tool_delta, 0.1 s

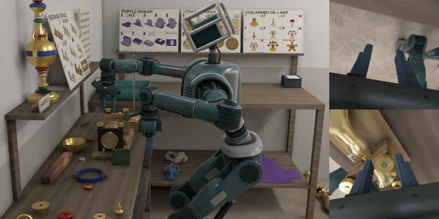R -260 526 2007, 0 100 -1, -91 0 41, 39. L -51 559 1534, 0 100 0, 3 0 100, 40. Base. Camera 1420, 0 25 97, 100 -1 0

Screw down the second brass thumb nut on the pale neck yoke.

R500500499500499489500 L500500500 B500500500
